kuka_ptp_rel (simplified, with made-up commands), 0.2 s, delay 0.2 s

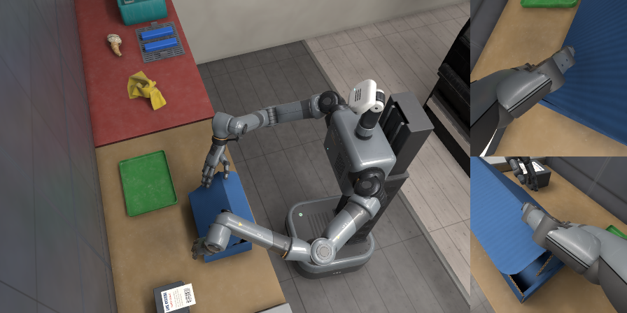R joints 53 29 -21 101 64 -99 28, 587 -48 987, -30 18 -94, 83 54 -17, 52, tips 94 75 65, 33 142 98, 6 147 106, -19 117 116. L joints 66 51 -41 72 76 -91 1, 671 270 941, -34 14 -93, -82 45 37, 49, tips 93 -76 65, 33 -140 100, 6 -142 111, -20 -126 113. Torso joints 552. Base. Camera 666 787 2343, -9 -55 -83, -98 18 -2

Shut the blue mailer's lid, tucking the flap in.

R: PTP_REL {A1 0.01, A2 0.00, A3 0.01, A4 -0.18, A5 0.02, A6 0.06, A7 -0.13}
R: GRIP(48.2)
R: SET_middle({middle_x 0.0, middle_y -4.8, middle_z 4.3})
L: PTP_REL {A1 -0.82, A2 0.23, A3 0.01, A4 0.87, A5 -0.16, A6 0.40, A7 0.33}
L: GRIP(49.3)
